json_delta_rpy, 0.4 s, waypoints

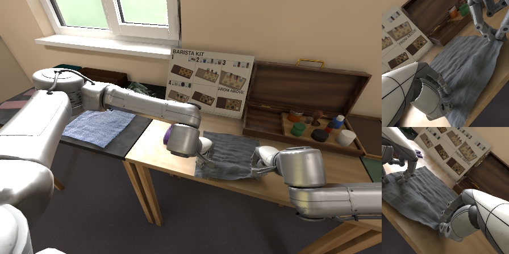R 525 -90 45, 4 2 -100, 97 25 4, 0, tips 18 47 132, 25 60 134, 6 58 133, -11 47 60. L 528 95 15, -1 0 -100, -97 25 1, 15, tips 16 -36 133, 25 -68 134, 7 -67 134, -10 -43 70. Base. Head 17 41. Camera 135 25 551, 72 22 -66, 29 -96 0

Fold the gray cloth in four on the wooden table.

{"right": {"position": {"x": -0.5, "y": 0.2, "z": -1.3}, "rotation": {"roll": -0.1, "pitch": 0.3, "yaw": 0.0}, "thumb": {"thumb_x": 0.9, "thumb_y": 11.5, "thumb_z": -4.6}, "index": {"index_x": -1.7, "index_y": -7.4, "index_z": -3.0}, "middle": {"middle_x": 0.2, "middle_y": -3.1, "middle_z": -1.9}, "ring": {"ring_x": 0.0, "ring_y": -0.6, "ring_z": 0.1}}, "left": {"position": {"x": 0.2, "y": 0.1, "z": -0.2}, "rotation": {"roll": -0.3, "pitch": -0.7, "yaw": 0.1}, "grip": 0.24, "thumb": {"thumb_x": -1.4, "thumb_y": 6.0, "thumb_z": 1.7}, "index": {"index_x": 1.4, "index_y": -4.7, "index_z": 2.4}, "middle": {"middle_x": 0.0, "middle_y": -3.6, "middle_z": 1.4}, "ring": {"ring_x": 0.0, "ring_y": -0.2, "ring_z": 1.0}}, "base": {"forward": 0.1, "left": -0.2, "turn_left": 0.0}}
